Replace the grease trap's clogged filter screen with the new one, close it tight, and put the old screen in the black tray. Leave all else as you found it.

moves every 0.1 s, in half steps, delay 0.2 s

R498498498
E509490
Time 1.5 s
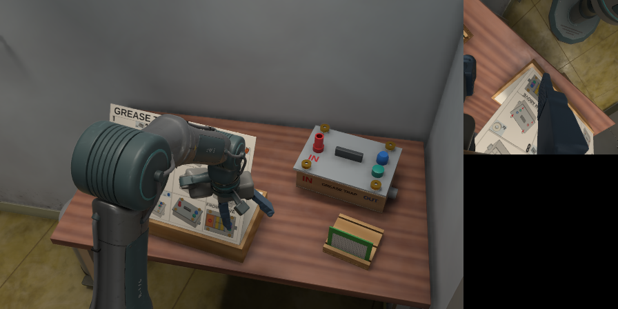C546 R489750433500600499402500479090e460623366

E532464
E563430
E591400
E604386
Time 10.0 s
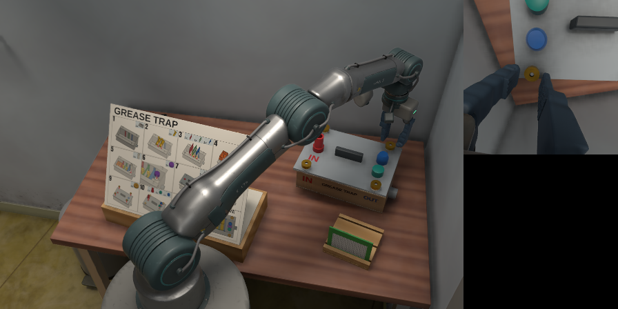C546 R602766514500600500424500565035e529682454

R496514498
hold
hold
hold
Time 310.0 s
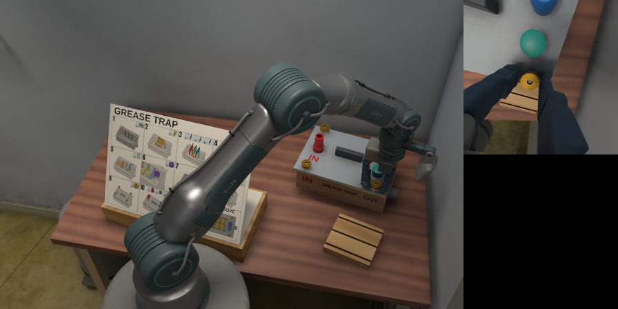C546 R591769473500600500596500473035e522652433

R495498514502384500500
R492498513502384498500
R488496510501384498500
R486496508498382499500
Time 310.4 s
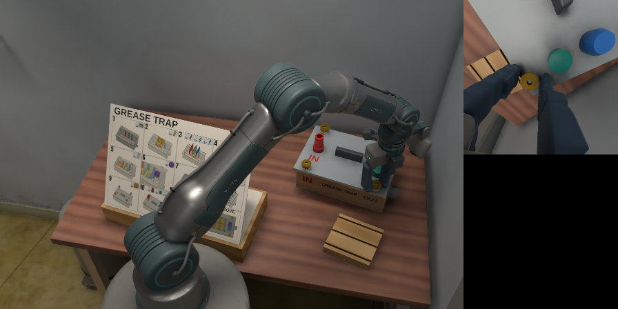C546 R591769477500600500579500561035e522653435

R483498506500382500500
R483498504500384500500
R481496502500384500500
R481496498500384500500
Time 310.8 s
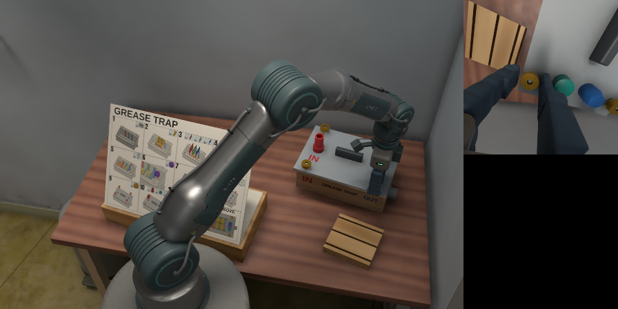C546 R588770479500600500520500598035e520652435

R482498492500384500500
R484496488500384500500
R484498486500382500500
R489496485500382500500
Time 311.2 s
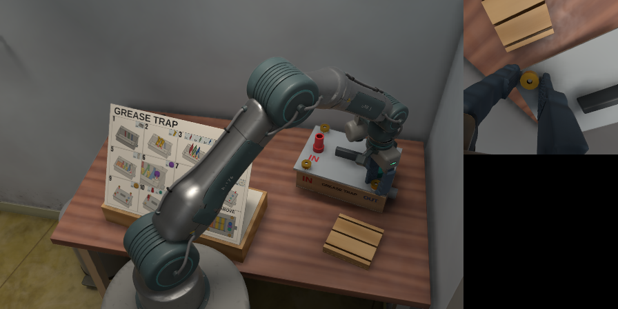C546 R585769478500600500442500581035e518650435

R492498483500390500488
R497496488500430500500
R501498491500472500500
hold
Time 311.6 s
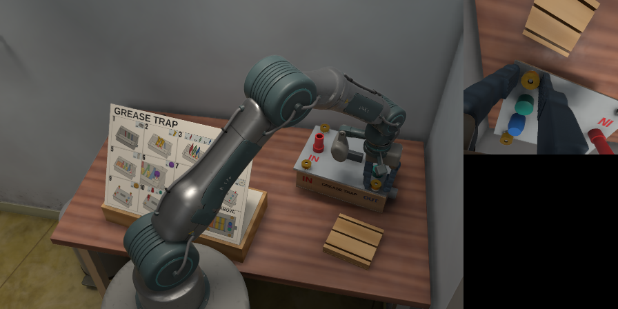C546 R584769475500600500403500522028e517649434

R498498498500508500500
R500498502500546500500
R502498508500588500500
R505498509500612500500
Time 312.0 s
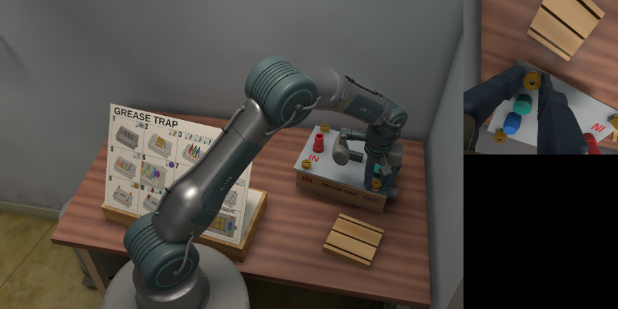C546 R584769476500600500409500541027e518649434

R507498508501616502500
R510498505501616501500
R510498503502618501500
R511498501501618498500
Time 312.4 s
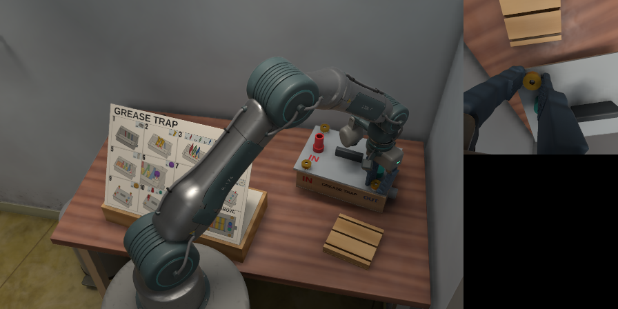C546 R586769478499600500467500594027e519651435

R513498499500618498500
R512498494500616500500
R511498492502616500500
R509498490502616499500
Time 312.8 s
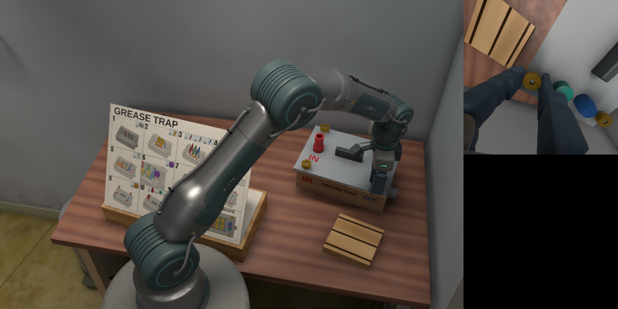C546 R589769477499600500546500589027e520652435

R507498488500618500500
R506498486500618500500
R503498485500618500500
R499498485500616500500
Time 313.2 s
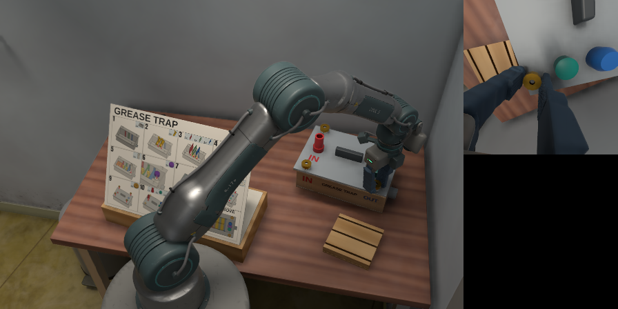C546 R590770475500600500593500536027e521653434

R496498485500616500500
R493498486500616500500
R493498487500610502500
R494498492501572502500
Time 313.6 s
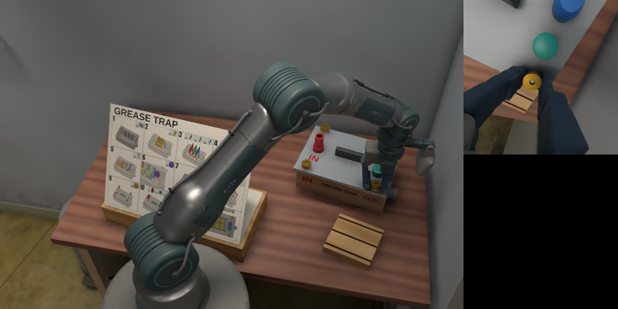C546 R590770473500600500590500457027e521651433

R496498495500530500500
hold
hold
R501498496500500500510
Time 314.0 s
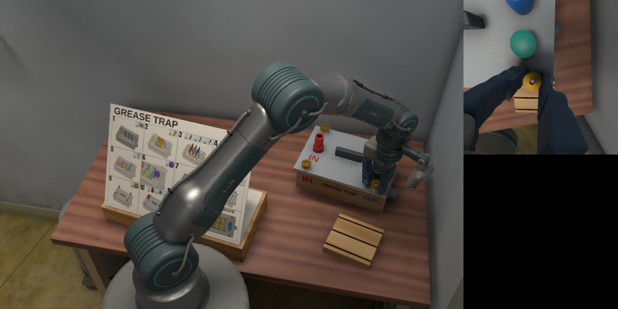C546 R589770472500600500572500430027e521651432

R503498494500500500508
R504498493
R503498494500492500500
R501496501500454500500
R504496510500412500500
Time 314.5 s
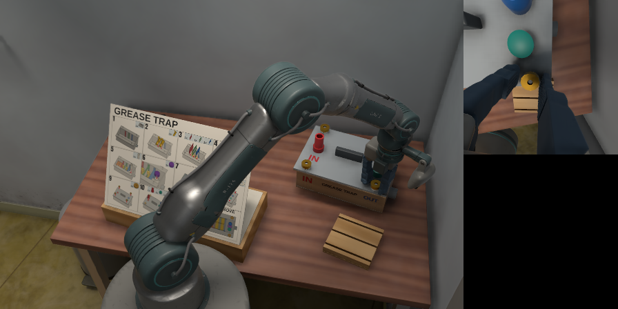C546 R590770471500600500573500432035e521651432

R504496515500388500500
R503496514499384498500
R498498515499384498500
R495498514500384500500
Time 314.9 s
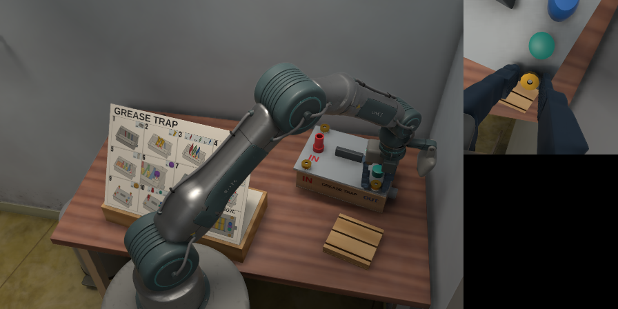C546 R591770474500600500600500504035e522653433

R492498513500384500500
R490496511500384500500
R485496510501384498500
R483496506501382499500
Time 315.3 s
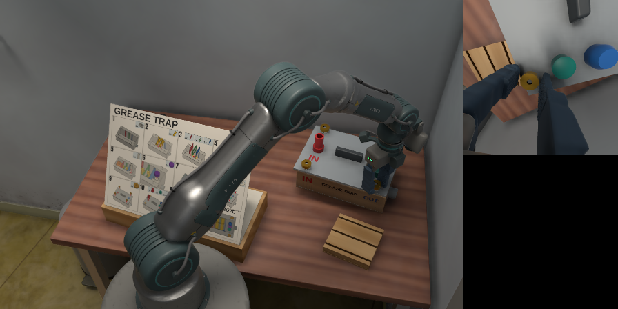C546 R590770477500600499573500568035e521653435

R482498503500382500500
R483498501500384500500
R481498498500384500500
R482496494500384500500
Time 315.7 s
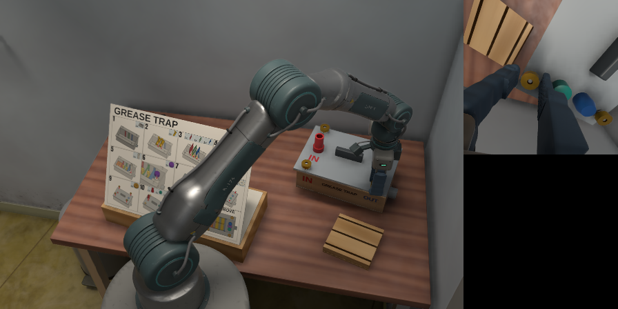C546 R587770479500600500500500600035e520652436

R482496488500384500500
R484498487500384500500
R487498484500384500500
R491496484500390500465
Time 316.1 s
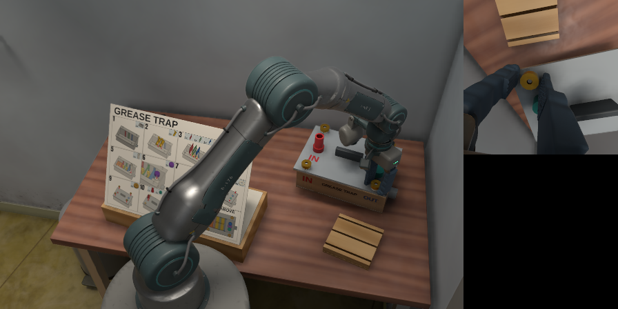C546 R583770477500600500420500560035e518650435

R499496487500428500500
R504496492
R503498495498496500500
R498498499498508500500
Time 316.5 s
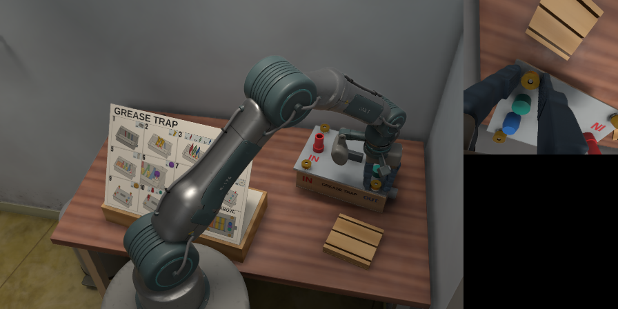C546 R584770475500600501403500522027e518649433

R500498502500546500500
R502498508500588500500
R505498509500612500500
R508498509500618500500
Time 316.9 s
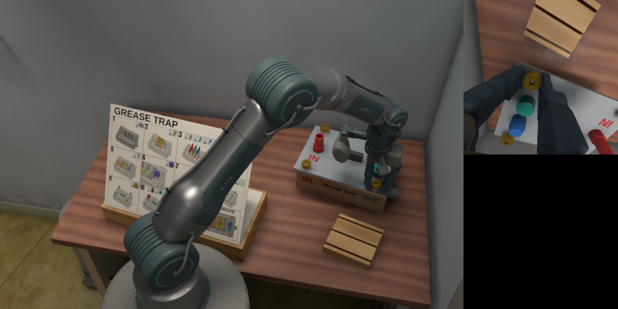C546 R584770476499600500419500559027e518650434

R511498506501618499500
R512498504501618498500
R513498501501616498500
R513498499500616500500
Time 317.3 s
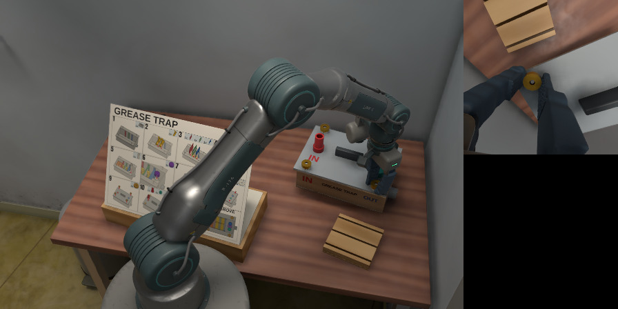C546 R586770478499600500478500598027e519651435

R512498494500618500500
R511498492500618500500
R509498490500618500500
R508498487500616500500
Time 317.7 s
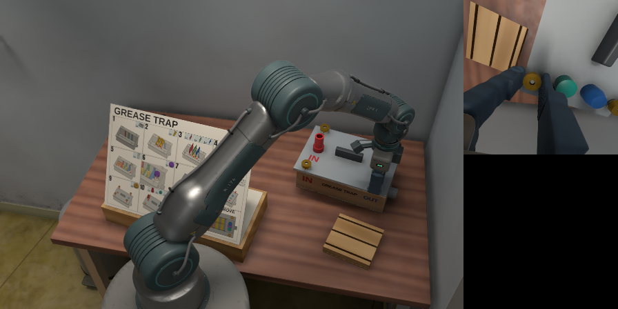C546 R589770477499600500565500576027e521653435

R505498486500616500500
R502498485500612500500
R500498487500586500500
R499498492500554500500
